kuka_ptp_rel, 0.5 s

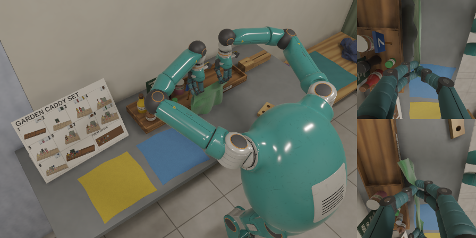R joints 117 49 -65 97 -77 101 76, 476 -58 1017, 0 0 -100, -100 0 0, 0, tips 0 -6 146, 12 5 147, -12 5 147. L joints 119 56 -70 100 -74 98 -108, 477 93 1019, 0 -1 -100, -100 0 0, 0, tips 0 7 146, 12 -4 148, -12 -3 146. Torso joints 412. Base. Camera -395 795 2074, 55 -38 -74, -57 -82 0

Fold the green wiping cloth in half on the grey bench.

R: PTP_REL {A1 2.52, A2 -0.77, A3 -2.29, A4 -5.26, A5 0.82, A6 -0.26, A7 -3.91}
L: PTP_REL {A1 0.91, A2 -1.49, A3 0.11, A4 -5.33, A5 -0.29, A6 1.61, A7 -3.42}
